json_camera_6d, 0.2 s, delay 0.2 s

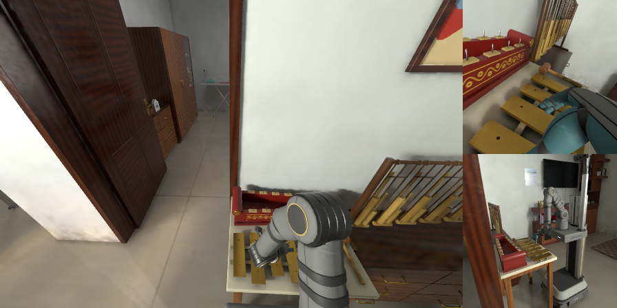R 203 412 683, 1 48 88, 100 0 -1, 81, tips 13 -10 103, 18 89 104, 3 90 105. Base. Camera 818, 0 -84 -55
{"arm": {"position": [0.203, 0.412, 0.683], "rotation": [0.007, -0.876, 0.482, 1.000, 0.003, -0.008], "gripper": 0.081, "thumb": [0.013, -0.010, 0.103], "index": [0.018, 0.089, 0.104], "middle": [0.003, 0.090, 0.105]}, "base": [0.000, 0.000, 0.000]}

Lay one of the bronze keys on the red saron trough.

{"arm": {"position": [0.202, 0.455, 0.715], "rotation": [0.006, -0.814, 0.581, 1.000, 0.001, -0.010], "gripper": 0.066, "thumb": [0.013, 0.000, 0.104], "index": [0.018, 0.079, 0.105], "middle": [0.003, 0.078, 0.105]}, "base": [0.000, 0.000, 0.000]}
